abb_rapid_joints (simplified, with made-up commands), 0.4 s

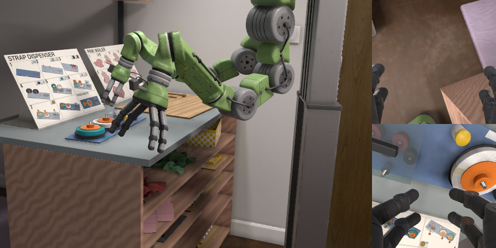R joints -11 23 31 68 138 121 50, 676 -84 103, 41 6 -91, -17 99 -1, 39, tips 18 -27 147, 18 28 147, -18 27 147, -18 -27 147. L joints 45 -11 65 77 130 135 -129, 425 541 133, 30 29 -91, 82 -57 8, 126, tips 18 74 147, 18 -74 147, -18 -74 147, -18 74 147. Torso joints 677. Base. Camera 182 1621 449, 10 -96 -24, -99 -11 3
T_ROB_R: MoveAbsJ [-11.2,22.9,31.3,68.3,137.7,120.6,49.7], v10, fine, tool0;
T_ROB_R: g_MoveTo 39.5;
T_ROB_R: Set_thumb [18.5,-27.3,146.8];
T_ROB_R: Set_index [18.4,28.2,146.5];
T_ROB_R: Set_middle [-18.4,27.2,146.9];
T_ROB_R: Set_ring [-18.4,-27.2,146.6];
T_ROB_L: MoveAbsJ [45.1,-11.0,65.4,76.7,130.1,134.7,-129.2], v10, fine, tool0;
T_ROB_L: g_MoveTo 126.1;
T_ROB_L: Set_thumb [18.4,74.0,146.6];
T_ROB_L: Set_index [18.4,-74.1,146.5];
T_ROB_L: Set_middle [-18.4,-74.1,146.5];
T_ROB_L: Set_ring [-18.4,74.1,146.5];
Set_torso [676.6];
Set_base [0.0,0.0,0.0];

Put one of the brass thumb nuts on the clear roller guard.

T_ROB_R: MoveAbsJ [-2.1,20.9,32.4,69.3,136.1,122.9,48.4], v300, fine, tool0;
T_ROB_R: g_MoveTo 39.3;
T_ROB_R: Set_thumb [18.5,-27.1,146.8];
T_ROB_R: Set_index [18.4,27.9,146.4];
T_ROB_R: Set_middle [-18.4,27.6,147.0];
T_ROB_R: Set_ring [-18.4,-27.4,147.0];
T_ROB_L: MoveAbsJ [45.2,-11.0,65.3,76.7,130.2,134.6,-129.1], v10, fine, tool0;
